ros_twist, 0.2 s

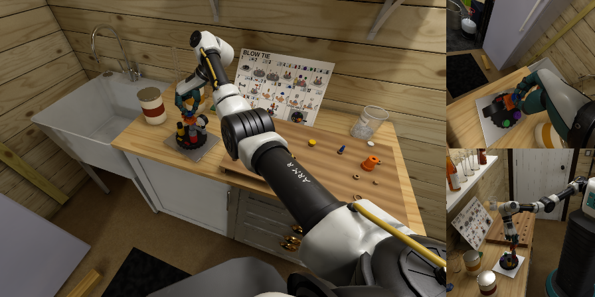R 652 -124 1106, -1 6 -100, 25 97 5, 10, tips 15 34 124, 24 58 125, 6 59 125, -10 43 56, -22 41 51. Base. Head -21 48. Camera 67 -31 1548, 62 -24 -75, -36 -93 0

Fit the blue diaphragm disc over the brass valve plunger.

twist: {linear: {x: -0.003, y: -0.002, z: -0.010}, angular: {x: 0.00, y: 0.00, z: 0.00}}
gripper: {position: 0.000}
thumb: {thumb_x: 0.000, thumb_y: 0.000, thumb_z: 0.000}
index: {index_x: 0.000, index_y: 0.000, index_z: 0.000}
middle: {middle_x: 0.000, middle_y: 0.000, middle_z: 0.000}
ring: {ring_x: 0.000, ring_y: 0.000, ring_z: 0.000}
little: {little_x: 0.000, little_y: 0.000, little_z: 0.000}
cmd_vel: {linear: {x: 0.000, y: 0.000}, angular: {z: 0.00}}
head: {pan: 0.00, tilt: 0.00}
